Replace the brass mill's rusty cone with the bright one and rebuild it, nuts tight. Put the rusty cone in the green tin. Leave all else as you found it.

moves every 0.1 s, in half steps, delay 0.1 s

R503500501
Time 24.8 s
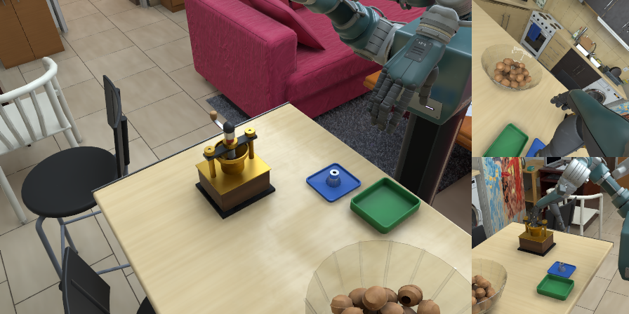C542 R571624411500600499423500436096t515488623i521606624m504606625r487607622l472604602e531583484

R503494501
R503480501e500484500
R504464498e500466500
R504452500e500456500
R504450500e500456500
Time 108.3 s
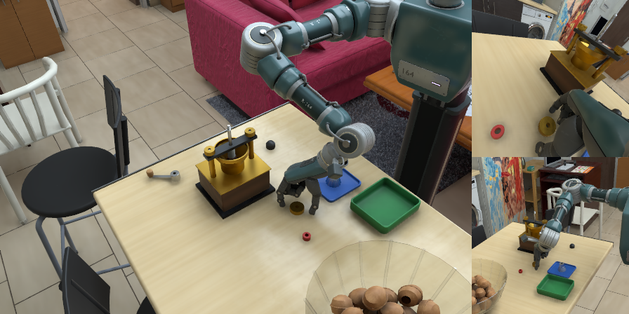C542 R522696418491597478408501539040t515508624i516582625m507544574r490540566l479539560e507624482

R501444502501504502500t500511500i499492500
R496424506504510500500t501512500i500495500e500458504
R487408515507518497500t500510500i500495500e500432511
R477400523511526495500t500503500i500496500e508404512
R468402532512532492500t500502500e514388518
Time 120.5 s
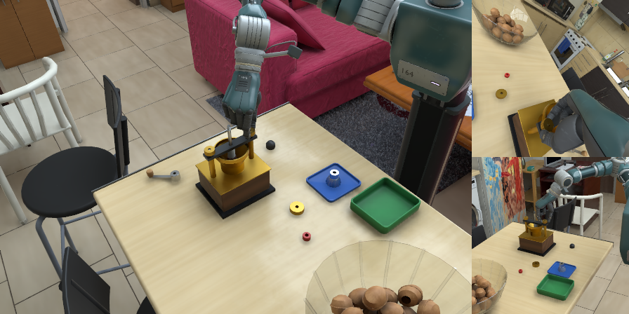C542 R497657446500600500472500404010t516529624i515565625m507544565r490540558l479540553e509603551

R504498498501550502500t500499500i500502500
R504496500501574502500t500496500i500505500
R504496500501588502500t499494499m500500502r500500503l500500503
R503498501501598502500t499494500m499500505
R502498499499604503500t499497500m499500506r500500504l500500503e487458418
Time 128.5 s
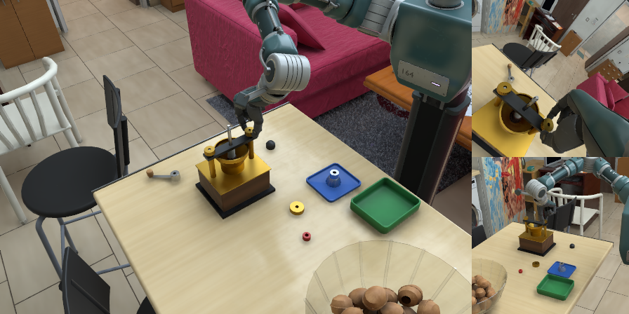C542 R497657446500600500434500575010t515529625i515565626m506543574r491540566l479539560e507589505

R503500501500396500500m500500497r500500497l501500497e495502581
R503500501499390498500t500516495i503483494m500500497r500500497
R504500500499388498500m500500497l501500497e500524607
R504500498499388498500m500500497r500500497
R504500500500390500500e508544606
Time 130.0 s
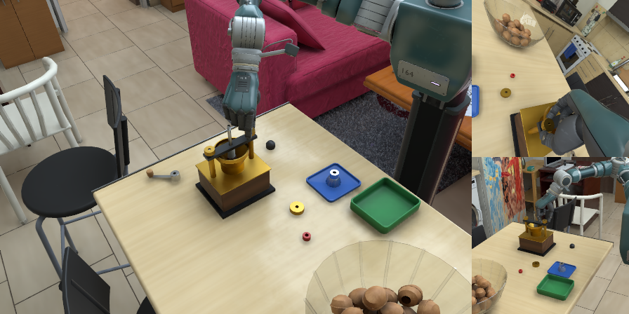C542 R497657446501600500477500403012t516528624i516566625m506544566r490541559l479540554e509604551

Rt500497500m500500501
R502498499501506502500t500496500i500504500m500500504r500500502l500500502e501492497
R504498498501520502500i499503500m500500506e502488499
R504496500500540500500t500497500m500500505
R504498500500564500500m500500503r500500502l500500502e494500487
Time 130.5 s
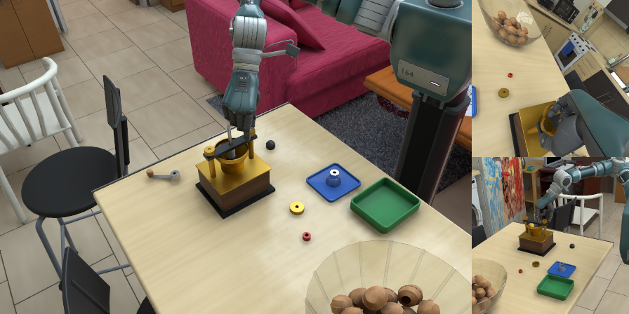C542 R497657446500600500471500404019t516523624i516571625m506543570r490541561l478539555e509603550

R504498500501580502500m500500502e484514470
R504498498501592502500r500500502
R502498499501602502500r500500502l501500502
R504498498501608502500
R504498500501610502500i500499500r500499503l501500502
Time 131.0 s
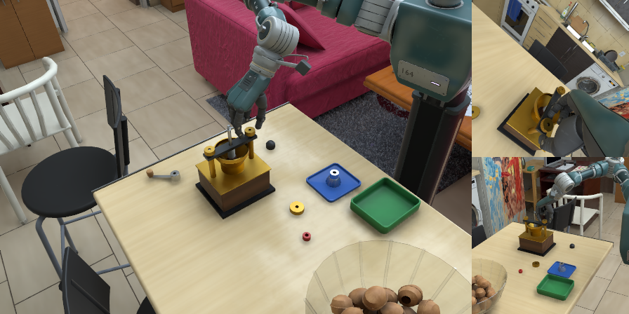C542 R497656446501600500415501448021t515522624i515572625m506543574r490541563l478539558e506602541

R504498500501612502500t500501500i500498500l500500501e490472390
R504498500501612502500t500506500i500493499m500500499r499500500l500500499e499468391
R505500498503610501500t500502500i500497500m500500501r499500500l500499500e515448392
R504500500503608501500t500506500i500496500e526442405
R504498500501590502500t500503500i500497500r500500501l500500501
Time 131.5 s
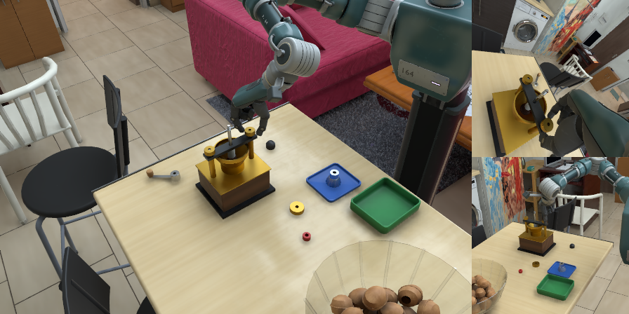C542 R497657446501600499410501544016t516525624i515568625m506543573r490540565l479539559e505593514

R503500501501562502500i500496500
R503502501502522499500t500503500i499500500
R502502499502484499500t499503500
R503500501500446500500i501495499m500500499
R503498501499414498500t500509498i502488497m500500497r500500497l501500497
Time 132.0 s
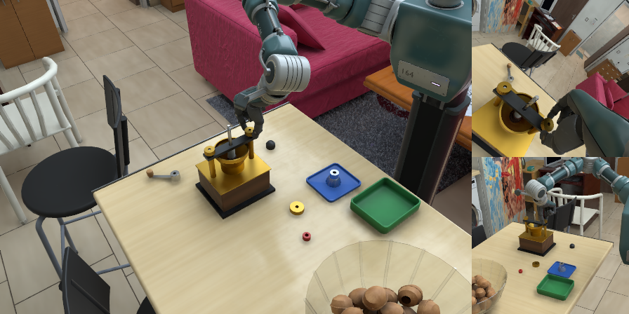C542 R497657446500600500435500576012t516529624i515567626m507543575r490540566l478539560e507589505

R503498503499396498500t501514496i503484496
R503500501500390500500t501515495i502485495m500500497r500500497e497510596
R502498499500388500500m500500497r500500497l501500497
R504498498500388500500m500500497
R502498499499390498500m500500497r500500497e509542608
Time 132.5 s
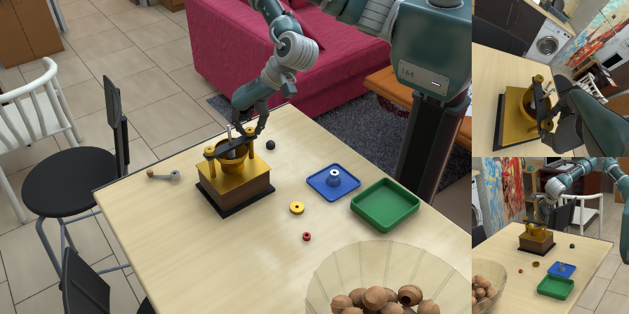C542 R497657446500600501400500496009t517530624i515564625m507543571r490540562l479539556e506591526

R502500499499392498500m500500497r500501497l500500498
R504500498497398499500
R504498498497408499500m500500497r500501497l500501498e512534556
R504498498499416498500t500510497i502490497m500500498r500500499
R504498498499434498500t500503499i501497499m500500501r500500501l500500501
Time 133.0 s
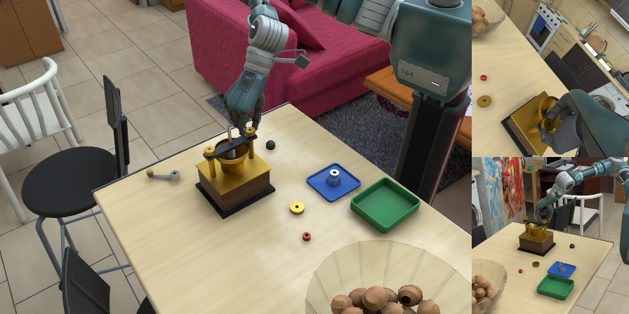C542 R497657446500600501444501417008t517530624i515564625m507543566r490541558l479540553e509602548

R504498498497458499500t500499500i500501500
R504498498498494501500t500499500i500501500
R503496501501528502500t500499500i500502500
R504496500501558502500t500498500i500503500
R504496500500576500500t500495500i500505500m500500502r500500501l501500501e489500476
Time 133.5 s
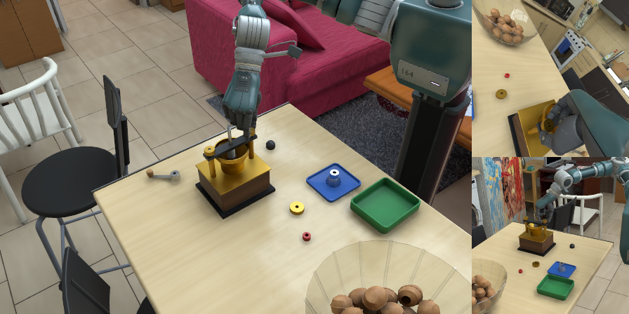C542 R497657446500600500465500406012t517528624i515566625m507543567r490541559l478540554e509604550

R503498501500590500500t499495500m500500504r500499504l500500502
R502500499501600502500i500503500m500500505
R503498497501606502500m499500504r500500504l500500502
R504498498501610502500i500501501m499500503r500500502
R503498501501612502500t499501500r500501503l501500503e494460389
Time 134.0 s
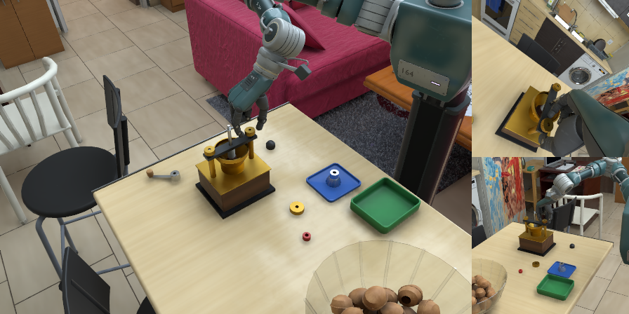C542 R497656446501600500408501462020t516523624i515571625m507543572r490540563l478540556e505600537

R504498500503612501500t500507499i501494499m500501500r500501501
R504498500503612501500t500504501i500495500m500500501r500500501e511458392
R504502500503610501500i499495500m500500501e523448400
R504498498501594502500t499502501
R504500500501568502500t500504500i500495500
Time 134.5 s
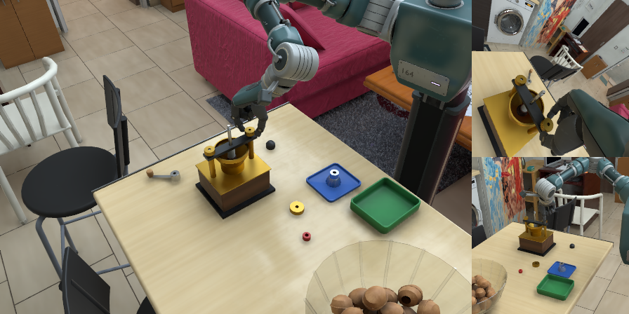C542 R497657446500600500418501558014t516527624i516567625m506543574r490540566l479539559e507589510

Rt500503499i501496499
R503502501502490499500t500507498i501491498m500500499r500500499l500500499
R503500501500452500500t501513496i502487496m500500497r500500497l500500497
R503498501499420498500t501516495i502484495
R503498501499400498500t501517495i502484495m500500497r500500497
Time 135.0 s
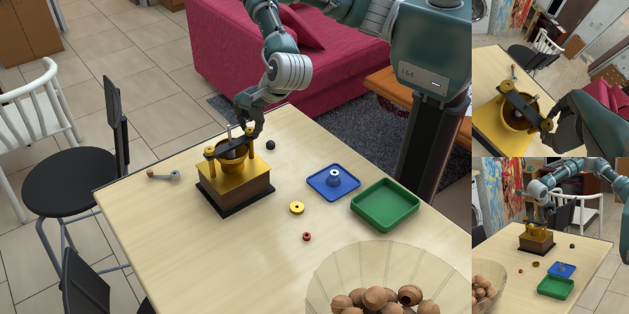C542 R497657446500600500428500569009t515530624i515564625m506543573r490540565l479539558e507589507

R502498499500390500500t501516495m500500497r500500497l501501498e496508594
R502498499500388500500m500500497l501501498
R502500499500388500500m500500497r500500497l500501498
R502500499499390498500e507540609
R504500500499392498500m500500497r500500497l500500498
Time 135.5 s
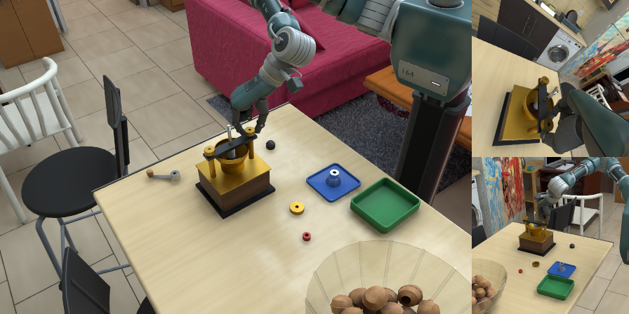C542 R497657446500600500402501480009t516530624i515564625m506543568r491540560l479541554e506593531

R504500498500396500500
R504500498499406498500m500500497r499501498l500501498
R504500498499414498500t501513496i502487496e509526540
R504500498497430499500t501505499i501495499m500500501r500500501l500500501
R504498498498450501500t501500500i500501500l500499501
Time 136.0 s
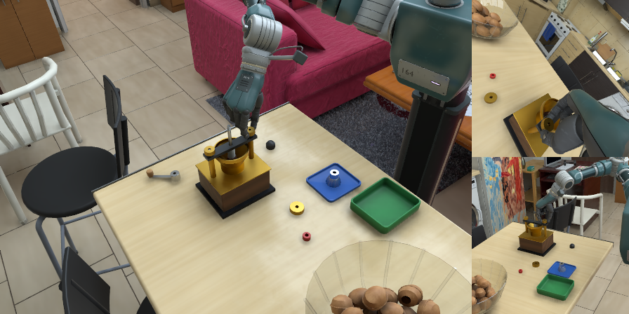C542 R497657446500600501455501411009t515530624i515564625m506543564r490541557l478541552e509602549

R504498498500486500500t500499500
R504498500500522500500t500499500i500502500
R504496500500554500500t500499500i500502500
R503496501501574502500t500495500i500505500m500500501l501500501
R503498501501588502500t500494500i500505500m500500502r500500502l501499503
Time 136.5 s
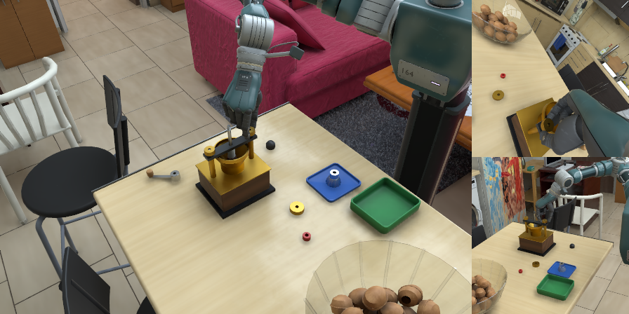C542 R497656446501600500456500410012t515528624i515566625m506543566r490540558l478541553e509603550

R502498499501598502500i500504500m500500502r500501504l500499504
R502498499501606502500m500500506r500501504l500499504e486456414
R504498498501610502500i500501500m500500506r500500504l500499504
R504496500501612502500r500499503l500500502e494460389
R504498500501612502500r499500502l500500502
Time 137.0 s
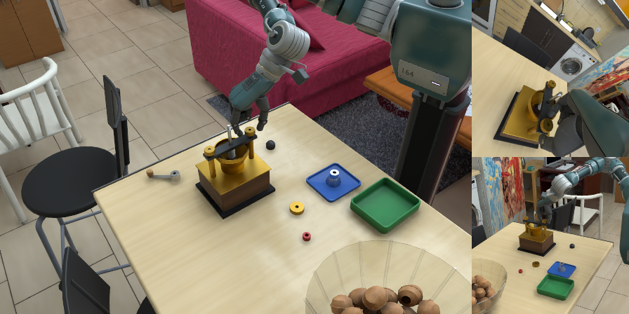C542 R497656446501600499403501477021t515522624i515572625m506543572r491541563l479539558e506594532

R504498500503612501500t500501500i500499500m500500501r499500502e501484394
R504502498503610501500t500506499i500494499r499500500l501500500e511480401
R504502498503598501500t500503500i500497500r500500501l501500500e516476418
R504500500501572502500t500504500i500495500e516478443
R504500500500544500500e515480465
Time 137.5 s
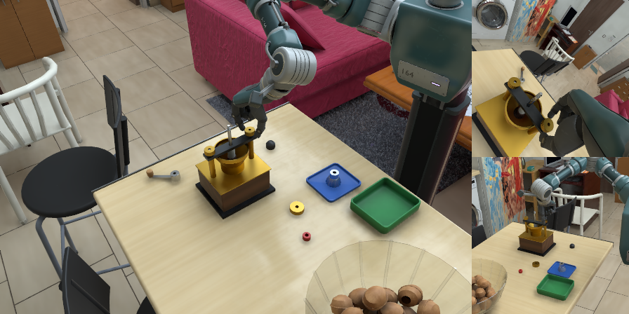C542 R497657446500600500427500568016t515525624i515569625m506543574r490540565l479539559e508587507

R503500501500520500500t500503500i500496500
Rt500503500i500496500
Ri500501500
Rt499501500i500498500
R504500500500494500500t500507498i501491498m500501499r500500498l500500499
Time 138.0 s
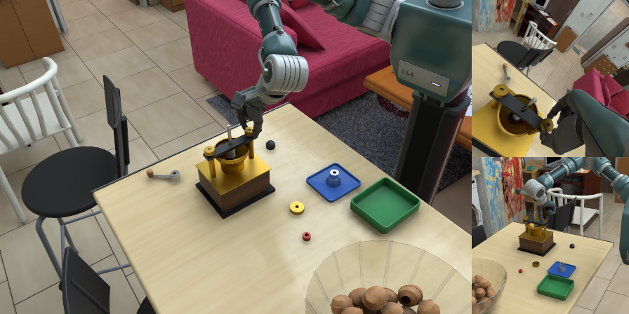C542 R497657446500600500442500582012t516528624i515567626m506543574r490540566l479539560e510584503

R503500501500482500500t501513496i502485495m500500497r500500497l500500497
R502500499500458500500t501516495i502483494m500500497
R502500499500426500500m500500497r500500497l501500497e497492547
R503498501500400500500t501516495m500500497r500500497
R503498501502390499500t501514496i502486496m500500497l501501498
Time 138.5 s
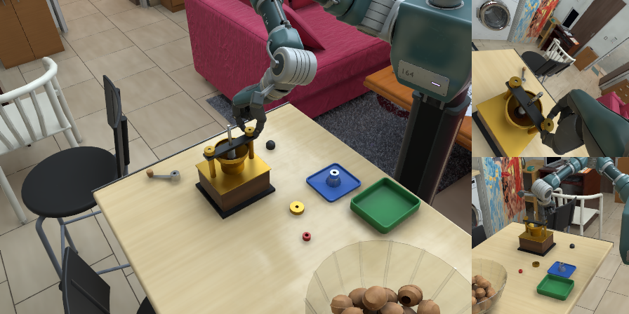C542 R497657446500600500415500552009t515530624i515564625m507544570r490540562l479539556e509584508

R503500501502388499500t501511497i502489497m500500497r500500497l500501498e496520603
R502500499499388498500t501513496i502487496m500500497l500500498
R503500501499390498500t501515496i502485496m500500497r500501497l500500498e502542613
R502500499499392498500t501516495i502484495m500500497l500501498
R502500499500396500500r500501498
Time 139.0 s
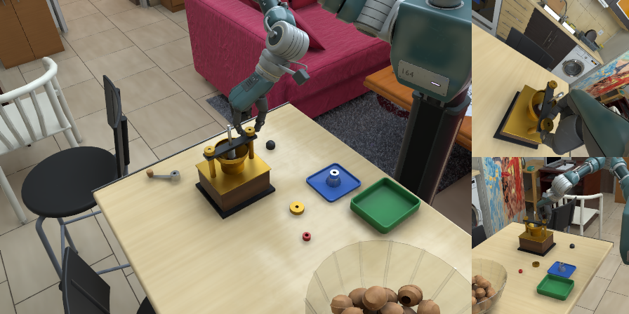C542 R497657446500600501411501455009t516530624i515564625m507544565r490540558l479540553e509589535

R502500499499406498500m500501498r500501499l500501499e508542567
R504500498499414498500t501515496i502485495
R504500498499428498500t500507498i501493498
R502500499497444499500t501500500i500500501m500499501r500499500
R502500499498476501500t500499500i500501500
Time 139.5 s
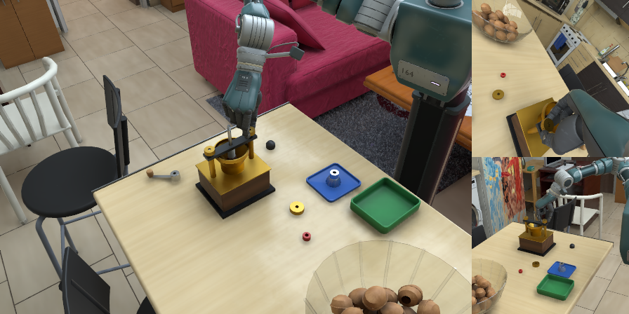C542 R497657446500600500467500406011t515529624i515564625m507545563r490541557l478541552e510599550

R503498501500512500500t500499500i500502500e502492499
R504498500502544499500t499499500i500502500e499492494
R504496500500568500500t500497500i500503500e491510484
R504498500501584502500t500495500i500505500m500500504r500500503l500500502e482518469
R502498499501596502500m500500506r500499504l500499503
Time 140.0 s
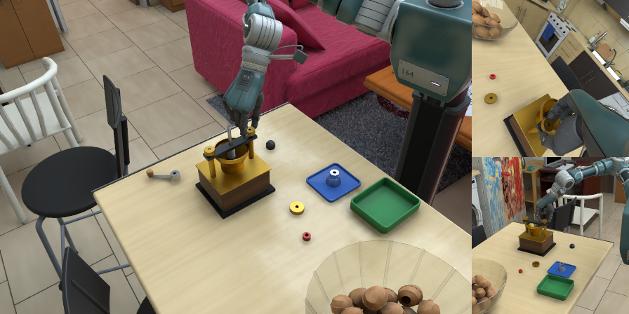C542 R497656446501600500441501419015t515526624i515568625m507543564r490540557l478541552e509601549

R502498499501604502500i500503500m500500506r500500507
R504496498501608502500m499500506l501498504
R504498498501610502500t500501500i500499500m499500505r500501505l501499505e489460393
R504498498501612502500t500506500i500494499m500500502r500500502
R504498500501612502500t500501500i500498500m500501502e502472392
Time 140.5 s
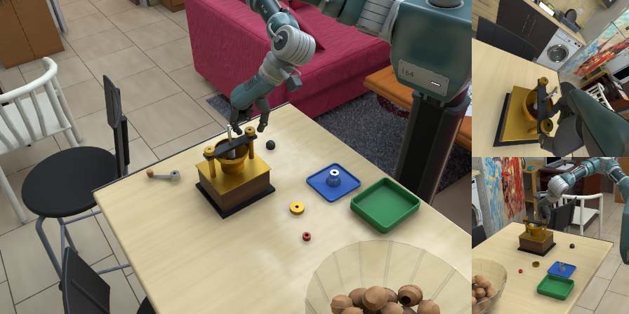C542 R497656446501600499400501501019t515523624i515571625m506543573r491540565l479539558e505595529

R504500500503610501500t500504500i500495500e515462397
R504500500503604501500t500503500e524456406
R504500500503582501500i500495500
R504500500501552502500t500503500i500495500
R503502501500510500500t500503501i500499500
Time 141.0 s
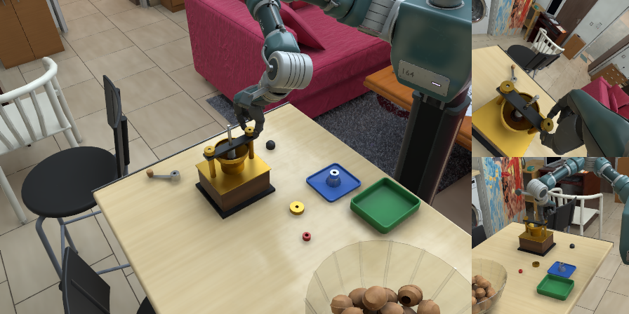C542 R497657446500600500436500577012t515528624i515566626m506544575r491540566l479539559e508587505

R503500501499472498500t500502500i500495499m500500499
R503500501501434497500t501509498i501489497m500500497r499500498l500500498
R503500501500408500500t501515495i502483495r500500497
R503498501500394500500t501516495i503484495m500500497r500500497l501500497
R503498501500390500500t500518494i503482494m500500497r500500497e496516598
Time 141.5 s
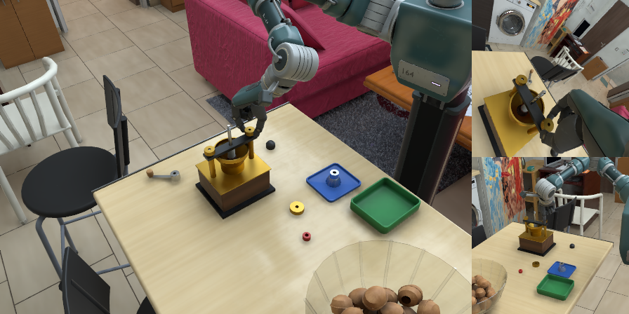C542 R497657446500600500408500539009t516530624i515564625m506544572r490540563l479539557e507588512

R502498499500390500500m500500497r500500497l501501498
R502500499499390498500m500500497r500500497l500500498e505536609
R502500499499390498500t499517495m500500497r500500497l500500498
R504498498499392498500
R504500498497400499500m500500497r500501497l500501498e512540571
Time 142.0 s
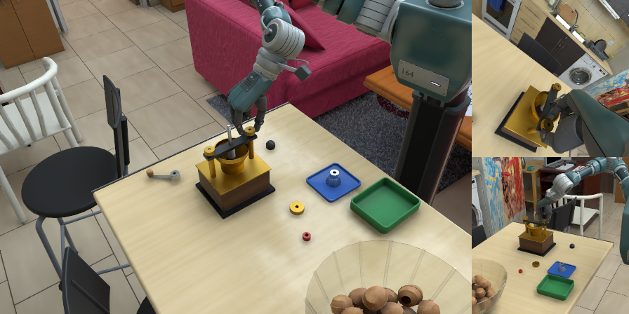C542 R497657446500600501417501444009t516530624i515563625m506544567r490540559l479540554e507595539

R504500498497410499500
R504498498497422499500t500510497i502490497m500500499r500500499l500500499
R504500498499440498500t500501500i500499500m500500501r500499501l500499501
R502498499500468500500t501499500i500501500m500500502
R503498501500504500500t501499500i500502500r500500501
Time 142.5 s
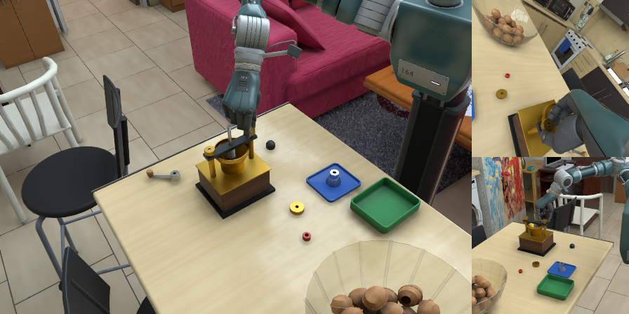C542 R497656446500600500472500404011t516529625i515564626m506544566r491540558l479540553e509603550

R503498501500538500500t500499500i500502500
R503496501501564502500t500498500i500503500e494498483
R504496498501580502500t500494500i500507500m500500502r500500502l500500502e487502471
R504498498501594502500t499495500m500499504r500500503l501499502
R504498498501602502500i500504500r500499503l501499503
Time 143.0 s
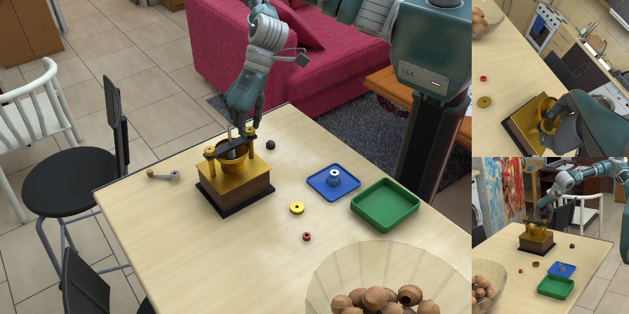C542 R497656446501600500431501427018t516524625i515570626m506544568r491540560l478539554e508603547

R504498498499608503500m500500505
R504498500501610502500t499501500i500498500r500500502l500500502e488462396
R503498501501612502500l500500502
R504498500501612502500t500503500i500498500r499501504l500501503e501470390
R504500500503610501500t500506500i500494500e513460396
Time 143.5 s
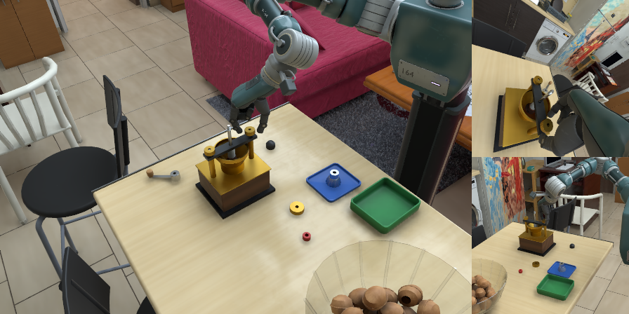C542 R497656446500600499402500517020t515523625i515571626m507544574r491539563l479538558e505595524

R504500498503608501500e525448404
R504500498501588502500t500505500i500494500e523462428
R503500501500558500500t500502499i500497499
R503500503502518499500t500508497i501490497m500500499r500501498l500500499
R503500501502480499500t501513496i502486496m500500497r500500497l500500497
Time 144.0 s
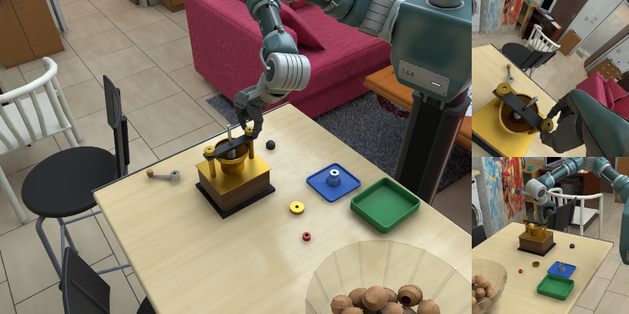C542 R497656446500600500439500580011t515529624i515565625m507544574r490540566l479539560e508586504

R504500498500442500500t501515496i502487496r500500497l501500497e498494534
R503498501499412498500m500500497r500500497
R503500501499396498500t501514496i502486496m500500497r500500497l501501498
R503500501500390500500t501515495m500500497r500500497l500500498
R503500501500388500500t501516495i502485495m500500497r500500497l500500498
